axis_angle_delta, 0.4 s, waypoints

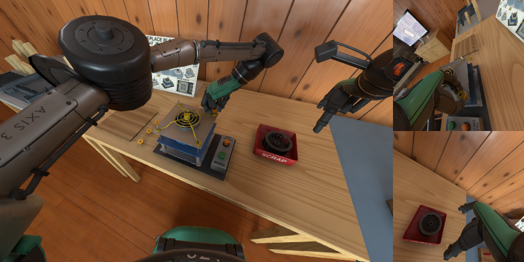R 438 -323 228, 0 0 -100, 82 -57 0, 96, tips 15 -12 123, 23 106 124, 6 106 126, -10 40 66, -22 39 60. L 522 -33 173, 1 0 -100, 5 -100 0, 18, tips 16 -32 124, 23 -66 125, 6 -64 125, -10 -43 56, -22 -42 51. Base. Head 4 41. Camera 143 6 481, 65 5 -75, 7 -100 -1

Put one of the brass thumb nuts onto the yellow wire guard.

right position: 0.0 0.0 0.0; thumb: 0.0 0.0 0.0; index: 0.0 0.0 0.0; middle: 0.0 0.1 0.0; ring: 0.0 0.0 0.0; little: 0.0 0.0 0.0
left position: 0.2 0.2 -0.5; rotation: 0.00 0.04 -1.00 2.3; gripper: 0.3; thumb: 0.2 -1.7 -0.6; index: -0.1 1.0 -0.3; middle: 0.0 0.5 -0.2; ring: 0.0 0.0 0.0; little: 0.0 0.0 0.0
base: 0.0 0.0 0.0
